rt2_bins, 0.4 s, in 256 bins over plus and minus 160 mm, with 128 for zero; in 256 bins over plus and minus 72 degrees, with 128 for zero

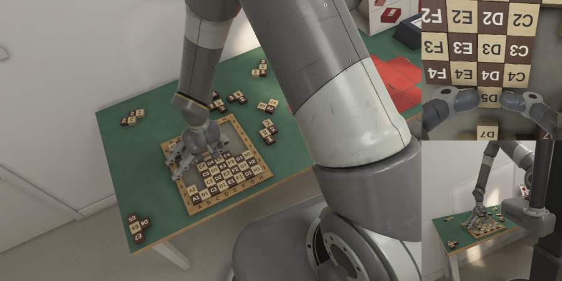R 487 142 24, -1 1 -100, -8 100 1, 21, tips 0 -26 158, 30 125 157, 0 19 160, -30 126 156. Base. Camera 43 188 775, 55 -9 -83, -33 -94 -12

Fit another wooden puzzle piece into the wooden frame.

0 128 127 127 128 128 128 222 128 122 131 128 127 129 128 137 133 128 128 128 128 128 128
